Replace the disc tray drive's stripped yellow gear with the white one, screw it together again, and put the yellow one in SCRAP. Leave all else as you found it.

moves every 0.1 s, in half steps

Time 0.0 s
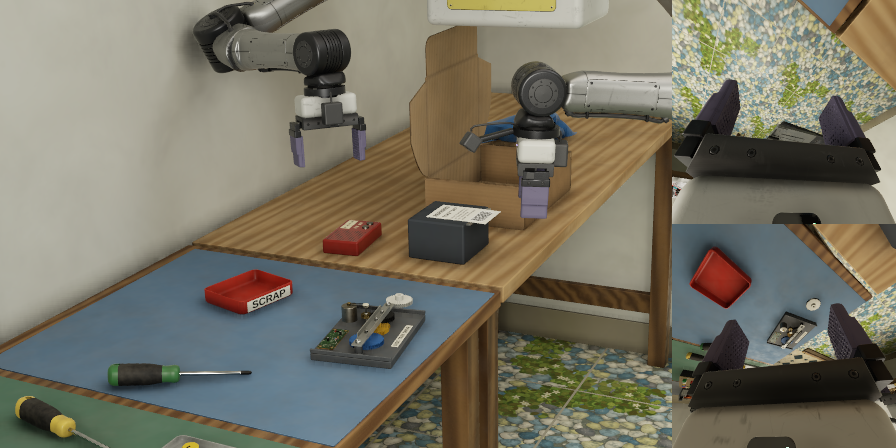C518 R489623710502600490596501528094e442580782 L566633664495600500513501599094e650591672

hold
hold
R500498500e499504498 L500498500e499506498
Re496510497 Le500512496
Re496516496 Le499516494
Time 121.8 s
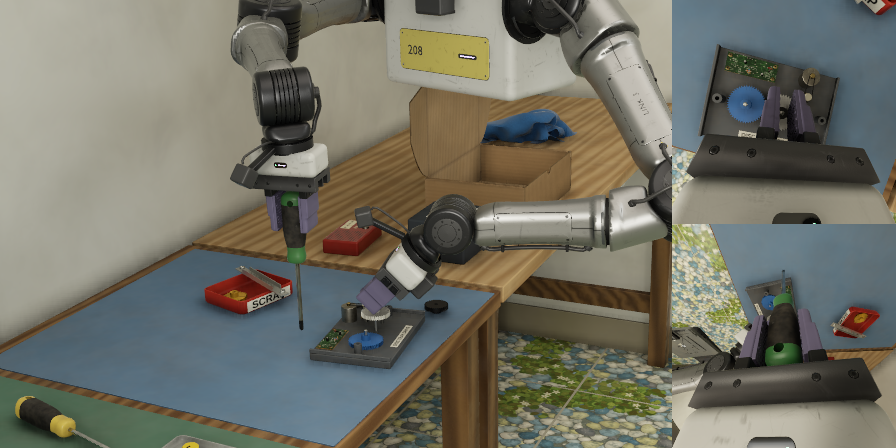C518 R477621617502600504408500538033e468564696 L501662646432571519527500596013e612619622

hold
hold
L500506500
L501512502
L501516502
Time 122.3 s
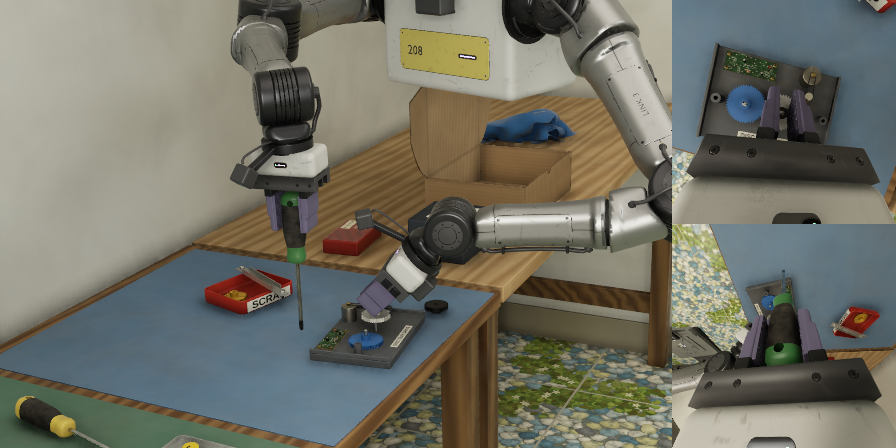C518 R477621617502600504408500538033e468564696 L501663647432571520527500596013e612620623

L500518500
L500520500
L500520500
L500516500
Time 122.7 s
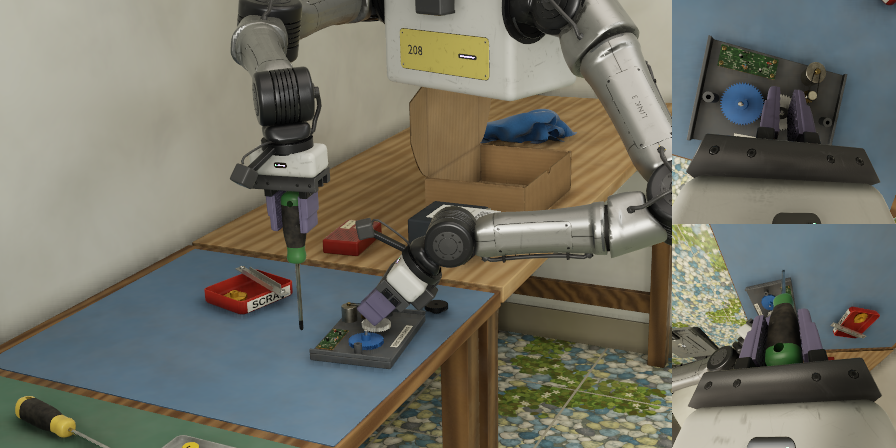C518 R477621617502600504408500538033e468564696 L501667647432571520527500596013e612621624

L500512500
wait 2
L500502500500500500510
L500502500500500500508
hold
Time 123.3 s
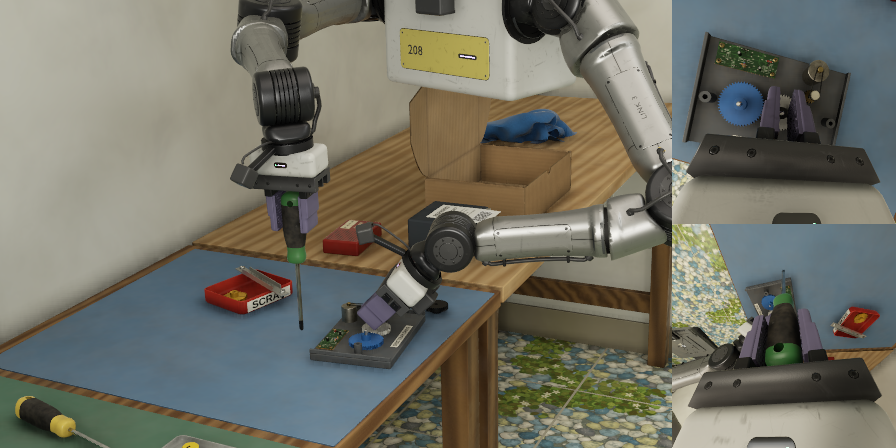C518 R477621617502600504408500538033e468564696 L501668647432570520527500596013e612622624

hold
hold
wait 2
L500496500
L500488500
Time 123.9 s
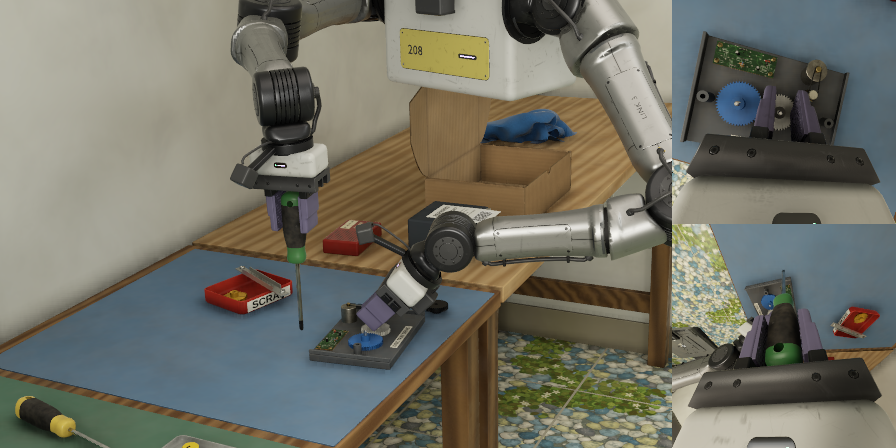C518 R477621617502600504408500538033e468564696 L501668647432571520527500596021e612622624

L500478500
L502476499500500500525
L507478505499500498500
L517482516498500496500
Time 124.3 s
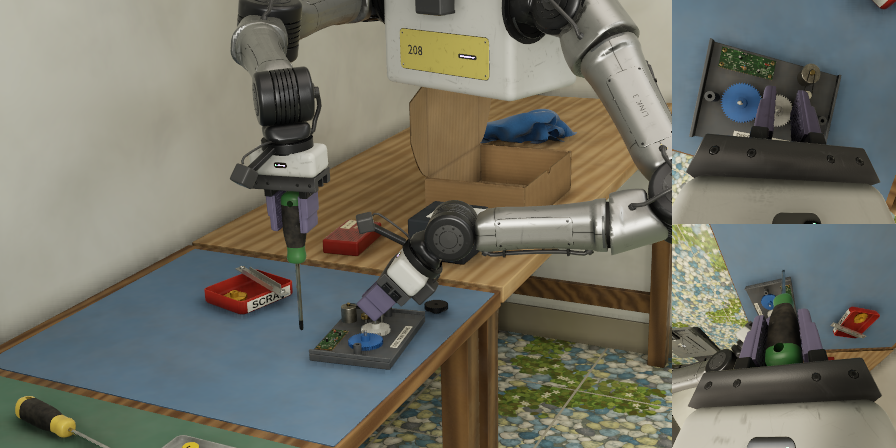C518 R477621617502600504408500538033e468564696 L502664647432571519527500596021e613620623

L537484533499502494500
L552486545498502492500
L561492554497502490500
L565498561497502490500e539494514
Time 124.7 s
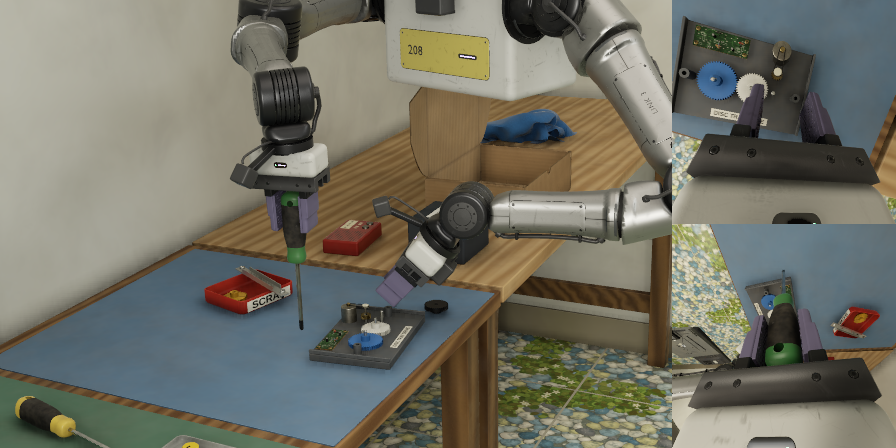C518 R477621617502600504408500538033e468564696 L511661656436575519529500596046e619619625

L564504560497502490500e537494515
L560508552497502490500e533496517
L548510541498502492500
L531512529
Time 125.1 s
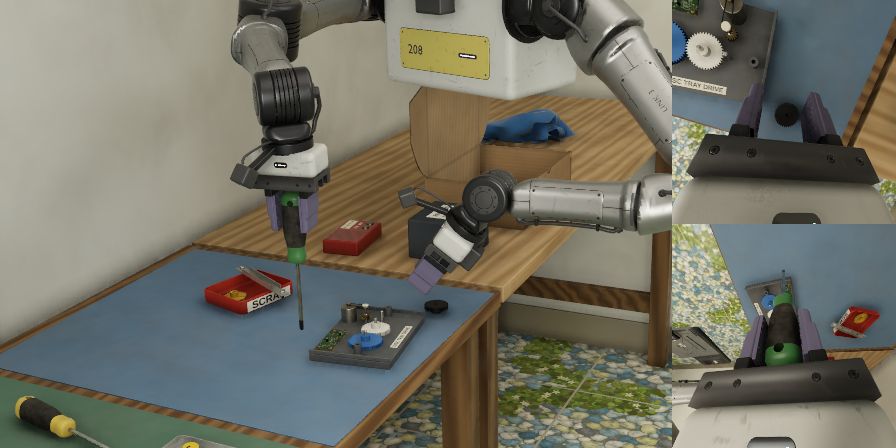C518 R477621617502600504408500538033e468564696 L524662667442579518530500596046e626618629

L514510515
L504506504
L499504498499500498500
L499502498
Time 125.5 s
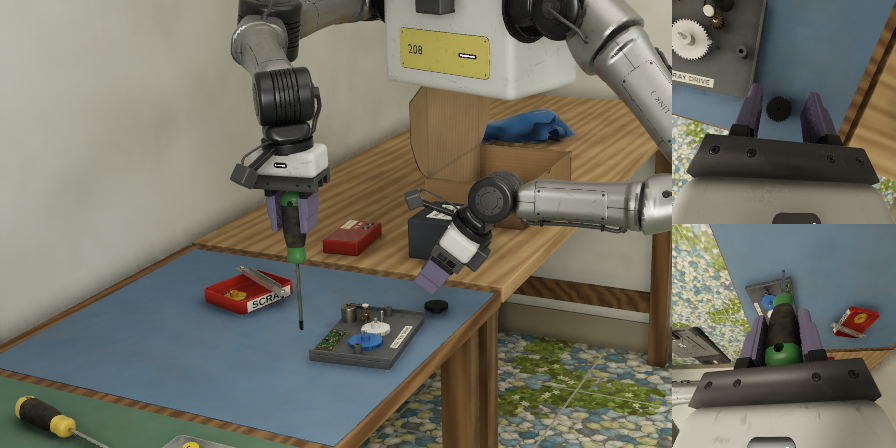C518 R477621617502600504408500538033e468564696 L525664669442580518530500595046e627619630

hold
hold
L500508500
L500516500
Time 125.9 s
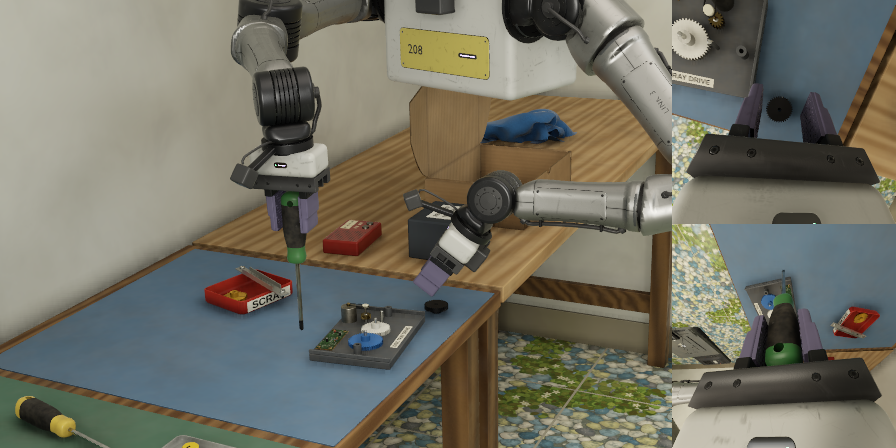C518 R477621617502600504408500538033e468564696 L525664669443580518530500595046e627619630

L500526500
L500530500
L500526500
L500518500
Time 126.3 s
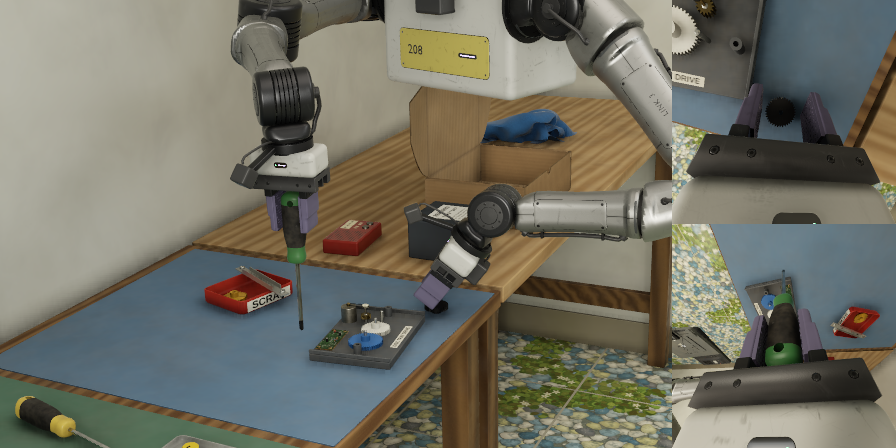C518 R477621617502600504408500538033e468564696 L525670669443580518530500595046e627621632

L500510500
hold
hold
L499500498500500500486
hold
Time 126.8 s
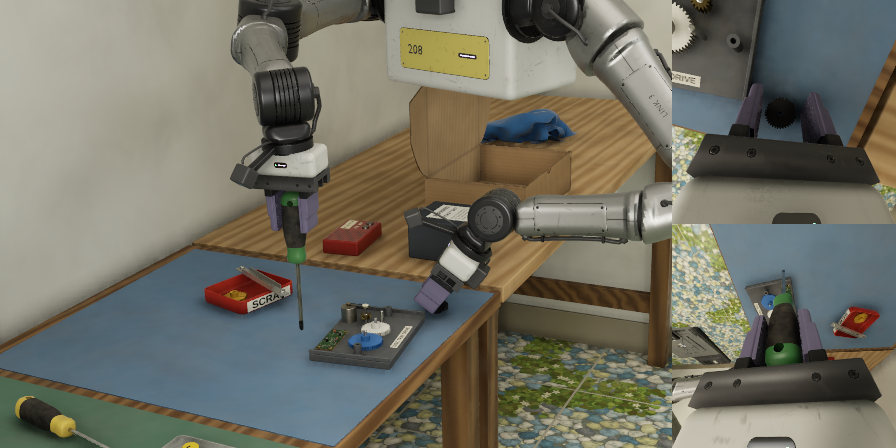C518 R477621617502600504408500538033e468564696 L525671669443580518530500595046e627621632

hold
hold
hold
hold
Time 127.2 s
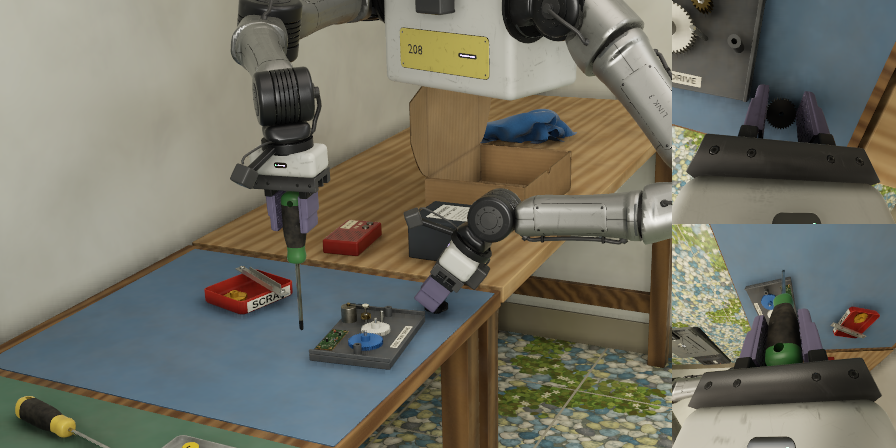C518 R477621617502600504408500538033e468564696 L525671669443580518530500595035e627621632

hold
hold
L500492500500500500497
L500484500500502500500
L496478497500506500500
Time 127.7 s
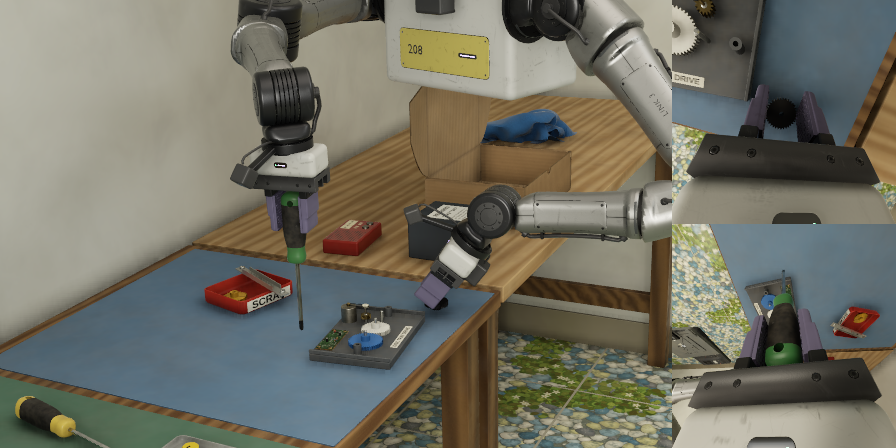C518 R477621617502600504408500538033e468564696 L525669669443580519531500595034e627620632

L493476495500510500500
L484466490500518500500
L478460487500526500500
L468462480500530500500
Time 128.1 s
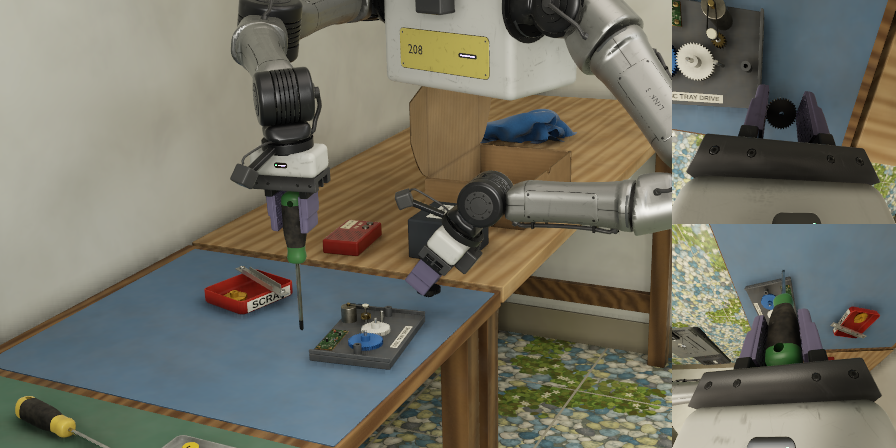C518 R477621617502600504408500538033e468564696 L522662667446580527545500590034e623617625

L458474474500532500500
L451486469500534500500
L448496468501534502500
L448502468501532502500
